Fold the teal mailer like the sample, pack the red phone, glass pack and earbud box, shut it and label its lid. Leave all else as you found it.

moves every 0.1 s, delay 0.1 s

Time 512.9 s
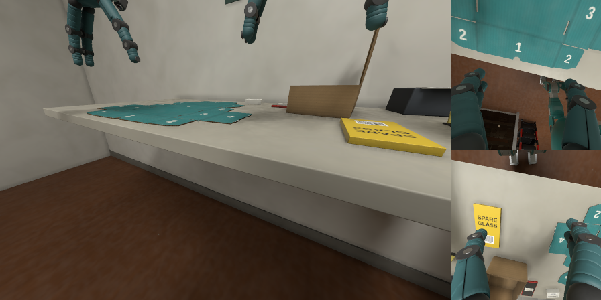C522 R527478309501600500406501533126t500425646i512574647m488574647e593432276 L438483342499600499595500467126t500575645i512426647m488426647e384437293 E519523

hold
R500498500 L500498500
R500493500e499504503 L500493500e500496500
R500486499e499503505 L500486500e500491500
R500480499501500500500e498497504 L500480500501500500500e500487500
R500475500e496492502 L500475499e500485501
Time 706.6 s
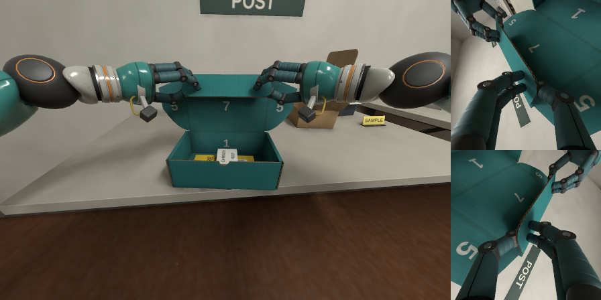C530 R523510344425511565452424457000t500492645i512511646m488507645e615508249 L481510346578510562455577544001t500510646i512490646m488494645e398522249 E500530

Rt500497500i500503500m500502500 Lt500503500i500497500m500497500
Rt500496500i500503500m500503500 L500502501499500503500t500503500i500496500m500497500
Rt500489500i500509500m500509500 Lt500509499i500491500m500490500
Rt500484500i500516500m500517501 Lt500515499i500483499m500481500
R499501501t500487500i500517499m500519500 L500501501t500512499i500482499m500481500
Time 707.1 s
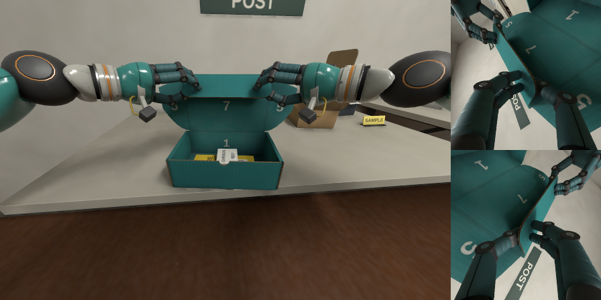C530 R524511344425513565449425457012t500486646i512517647m488513646e615508249 L481511346577514562451576544012t500516646i512485647m488488646e397521249 E500530

Ri500513499m500510501 Li500485499m500489501
Ri500508499m500502500 Li500491500m500497501
Ri500503500 Lm500501501
Ri500500501m500497500 Li500499500m500502500
R503500498i500497501 L497500498i500502500
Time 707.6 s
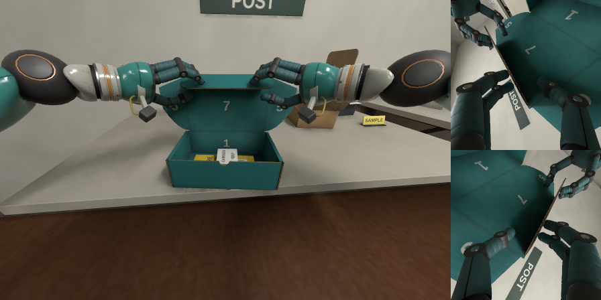C530 R524511344425514565449425458041t500473646i512536646m488528646e615508249 L481512346577514562451576544041t500527645i512465646m488473647e397521249 E500530

R507499494i500495501m500499500 L493499494i500504500
R513498489498500502500i500493500 L488498489498499499500i500505500
R517496484495501504500i500492500 L483496484495499496500i500506500
R520492480489502509500i500492499 L479492480489498491500i500506500
R521489478483503514500i500493499 L478489478483497486500
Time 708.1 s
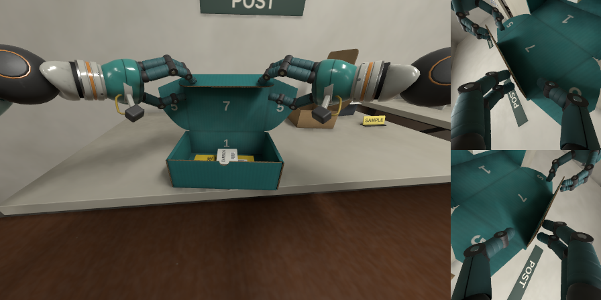C530 R529510340425514565452422461039t500473646i512533647m488526646e620506244 L476510342577514562453578540039t500527645i512468646m488474647e392521245 E500530

R520488481478505515500i500494499 L480488481478495485500
R519487486475507513500i500497500 L481488487475493487500i500503500
R517487495472509508500 L483488496472490492500
R515489504470511503500 L485488504470489498500
R514488510469513500500 L485488510469488501500
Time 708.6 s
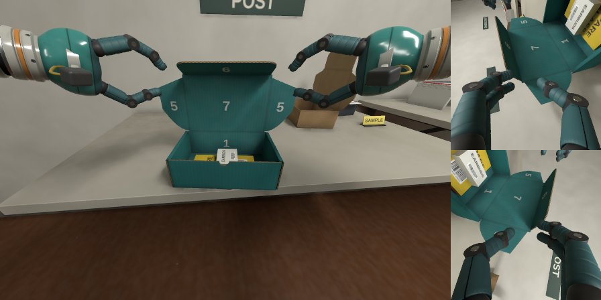C530 R540504331429525566469405503036t500473646i512526646m488526646e628501236 L465504334573524564470595498037t500527645i512473646m488474647e384516239 E500530

R514489511468513499500 L485489511468487501500
R515489511468512499500 L485490511468487502500
R514490511469512499500 L486490511468488502500
R513490512469512498500 L487490513468488502500
R511493514468512498500 L488492514468488502500
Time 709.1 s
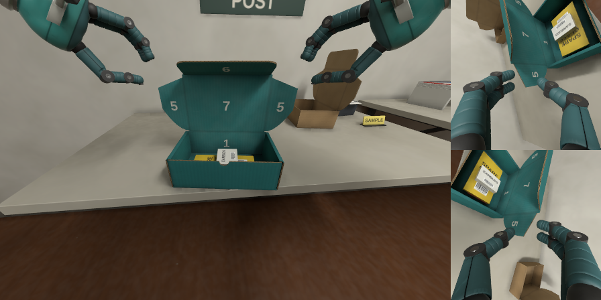C530 R548498337444562555476424561035t500473646i512526646m488526646e626486249 L457499339558562553474576440036t500527645i512474646m488474647e384498256 E500530

R507497517468512498500 L493496517469489502500
R501502520469511498500 L500501521469489503500
R496505522472510498500 L504505522471490503500
R495506521475509498500 L505506521475490503500
R496506519478508498500 L505506519478491503500
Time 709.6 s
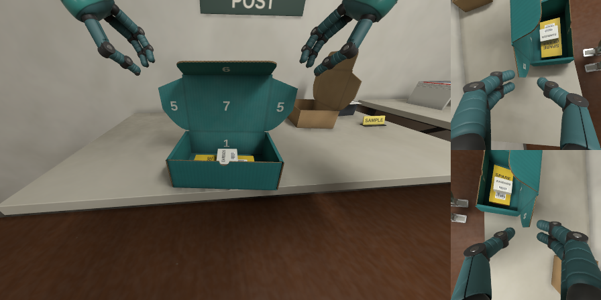C530 R550498346454586522492472596035t500473646i512526646m488526646e609474270 L454498348547586519488528405036t500527645i512474646m488474647e399480276 E500530

R497506515483507498500 L504505514483493502500
R498505510488505498500 L502504510489495501500
R499502505494503499500 L500503505495498501500
R500500501
hold
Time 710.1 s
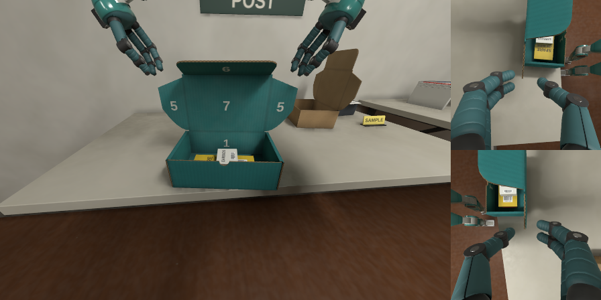C530 R549500352457590500501500600035t500473646i512526646m488526646e591467281 L456501354543590499498500400036t500527645i512474646m488474647e417469285 E500530

hold
R497509500500501499500t500505500i500496500m500496500 L504509501499499500500t500495500i500504500m500505500
R492518499499502499500 L508518502
R489527498498504500500t500505500i500496500m500496500 L512526502498500501500t500495500m500505500
R488529497498505500500t500505500i500496500m500496500 L514528503498500501500t500495500i500504500m500505500
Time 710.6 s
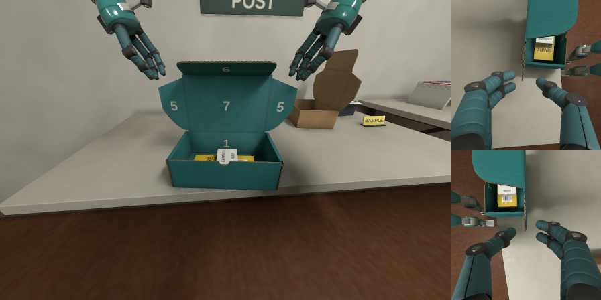C530 R547504352458591501503501600030t500476646i512523646m488524646e591470281 L458505355542591498499499400030t500524645i512477646m488477647e418471285 E500530

R489527497498504500500t500505500i500496500m500496500 L513526503t500495500i500504501m500505500
R491521498499503500500t500505500i500496500m500496500 L510521502499500500500t500495500m500505500
R495512499t500505500i500496500m500496500 L505512501t500495500i500504500m500505500
Rt500505500i500496500m500496500 L501504500t500495500i500506500m500505500
Rt500505500i500496500m500496500 Lt500495500i500506500m500505500
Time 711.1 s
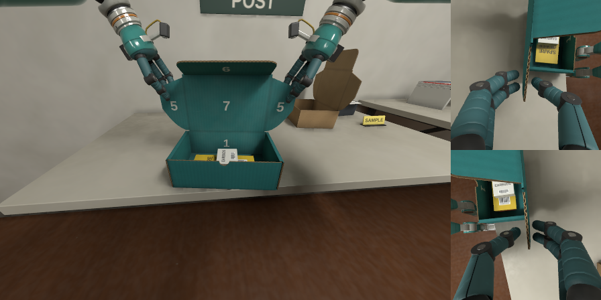C530 R542516350458591501510503599018t500483646i512518646m488518646e591477280 L464516356541591496498496400017t500517645i512481647m488484647e423476286 E500530

Rt500505500i500496500m500496500 Lt500495500i500505500m500505500
Rt500505500i500496500m500496500 Lt500495500i500506500m500505500
Rt500505500i500496500m500496500 Lt500495500i500506500m500505500
Rt500505500i500496500m500496500 Lt500495500i500506500m500505500
R500500499500502499500t500504500i500496500m500495500 L500500499500498500500t500495500i500506500m500503500
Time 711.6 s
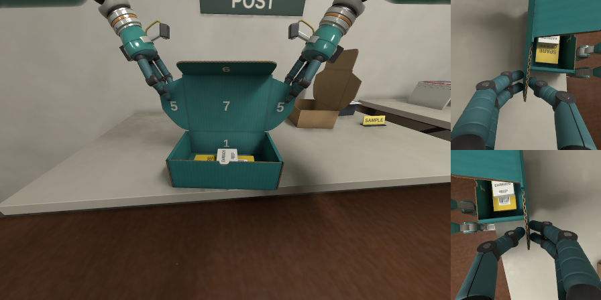C530 R542516350458591501510503599005t500491646i512512646m488513646e591477280 L463517355541591496498496400003t500510645i512490647m488490647e423476286 E500530

R499500498501504499500i500495500m500498500 L500500498501495501500t500498499i500502499m500503499
R499500496502510499500t500502498i500499499m500498499 L501500495502489501500t500494496i500504497m500506497
R499500493503519498500t500507497i500496498m500495498 L502501491504481502500t500489494i500507496m500510495
R497500490504525497500t500511494i500493496m500491496 L503500488505474502500t500488494i500507496m500510495
R495500488504528498500t500511495m500490496e523504486 L504500486504471501500i500507497m500511495
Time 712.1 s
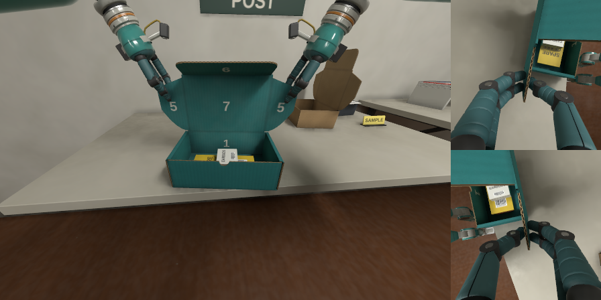C530 R542516349461592510526500597000t500494645i512510646m488512647e597479277 L464517354539592506515500401000t500508645i512493646m488491647e415482283 E500530

R494500488504529500500t500511495m500489496 L506500487504471499500
R492500489505530502500t500510495i500494498m500488495 L508500488505470498500i500506498m500513495
R490500490506530503500 L510500489505470497500t500490496
R489500490507529504500m500487495 L511500489506471495500
R488501490508529506500 L512501489508472493500e495515491
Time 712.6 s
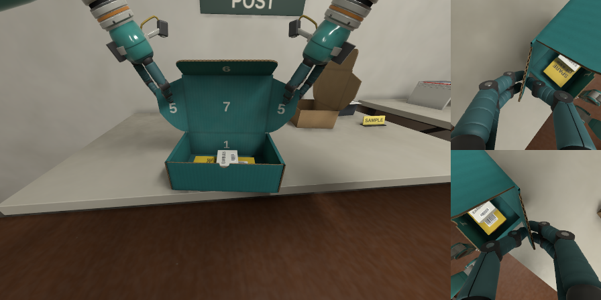C530 R539516344475590537572492569000t500496645i512509646m488513647e606482271 L466516348528590534565508425000t500507644i512493646m488490647e404491275 E500530

R487502490509528507500 L513502489509472492500t500491496i500509496
R486503491509528508500 L513503490509472491500
R486504491510528509500i500491496 L514504490509472490500
R485506490511526509500 L515506489510474490500
R485508489512525509500e479532499 L515509487511476490500
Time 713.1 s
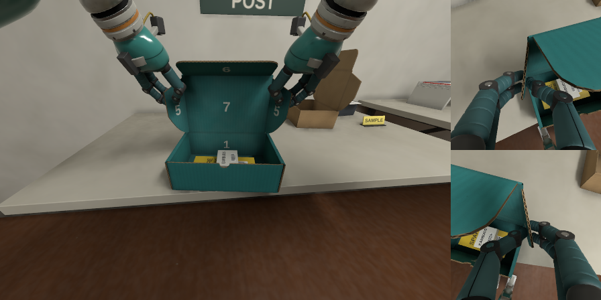C530 R534517339490579560598496522000t500496644i512510647m488512646e604490270 L471517342516579559595504469000t500507645i512492647m488491647e405502271 E500530

R487513486516521508500e477546490 L512513485515480491500
R491518483521514506500e483556477 L508518483521486493500
R495524481525508503500e490561464 L505524480525492495500m500510496e501549458
R498527481528503499500e496560451 L502527481528497498500e503558440
R500528482530500497500e499556440 L500528483530500500500e504556427
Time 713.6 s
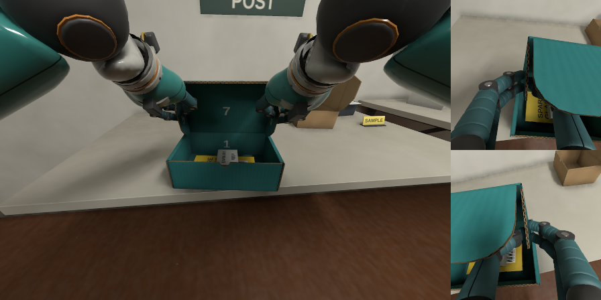C530 R528523331503554584599508491000t500495644i512510646m488511646e595514261 L475523334505553584600492500000t500507645i512492647m488492646e409520259 E500530

R501529485530498496500e499549435 L499529485530502502500e507548422
R501527488525498495500e496537441 L499527488525503503500e512536430
R500521491518498496500e494524456 L500521492518503503500e514523447
R500513495511498498500e496513473 L501513495511502502500e512512468
hold
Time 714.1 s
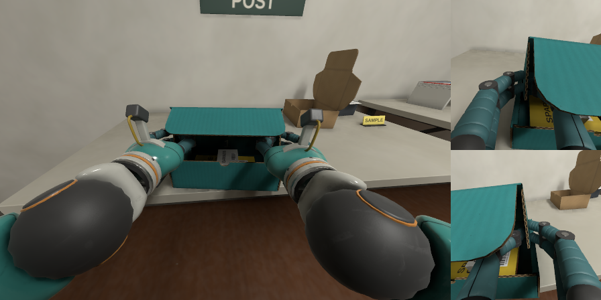C530 R529535324503509600600505496000t500495645i512510646m488511646e594537232 L474535327507509599600495494000t500507645i512492647m488492647e413542224 E500530

R500503499501500499500 L501503500501500500500
hold
Rt500509496m500490496
Rt500504498i500495498m500495498
Rt500500499i500499500m500499500
Rt500499500i500502500m500502500
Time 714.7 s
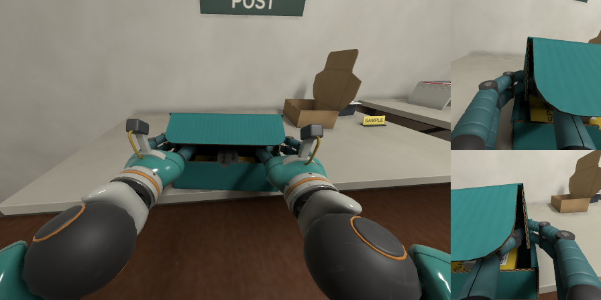C530 R529536323503505600600504497000t500494645i512510647m488511646e593538229 L475536326507505600600495493000t500507645i512492647m488492647e414544220 E500530

Rt500498500i500503500m500503500
Rt500497500i500504500m500504500
Rt500489500i500508500m500508500
Rt500481501i500515500m500515500
Rt500475501i500522500m500522500
Rt500472500i500526500m500526500
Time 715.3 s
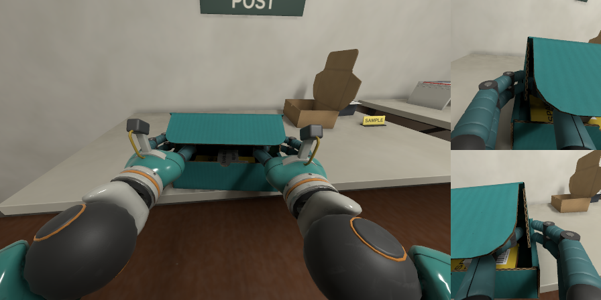C530 R528536323502505600600504497018t500484645i512519647m488520647e593538229 L475536326507505600600495493000t500507645i512492647m488492647e414544221 E500530

Rt500478500
Rm500511500
hold
hold
hold
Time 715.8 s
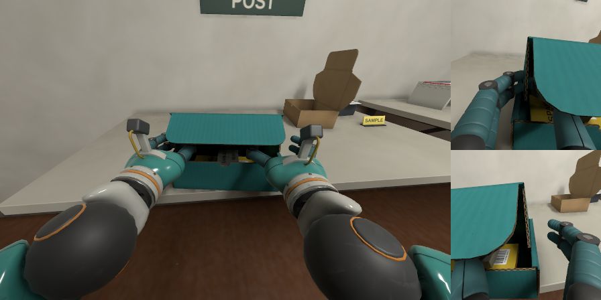C530 R529536323503505600600504497073t500455646i512544647m488545647e593538229 L475536326507505600600496493000t500507645i512492647m488492647e414544221 E500530

Rt500499500
Re497503495
R500500497e495506490
R500500492e496506486
R499499485e495509478
R499499475e492512465
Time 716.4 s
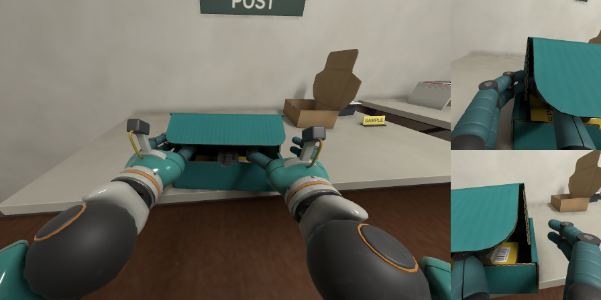C530 R529536320503505600600504497074t500454646i512544647m488545647e592540225 L475536326507505600600496493000t500507645i512492647m488492647e414544221 E500530

R503497471497498499500e497510459
R509491473492494498500e508502463
R516487483487490496500e525491484
R521484495484487494500e544477513
R522482503482485494500e554464533 L501501500
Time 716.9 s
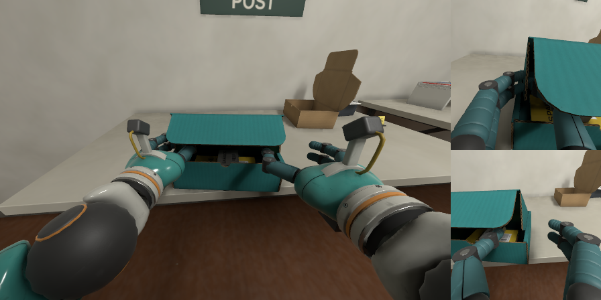C530 R533533308492520598600500508074t500454646i512544647m488545647e595542209 L475537326507505600600496493000t500507645i512492647m488492647e414544221 E500530

R521482506481484494500e556452540
R520483506481484494500e553442539
R521483506481484493500
R519482506481483493500
R515480508481482492500
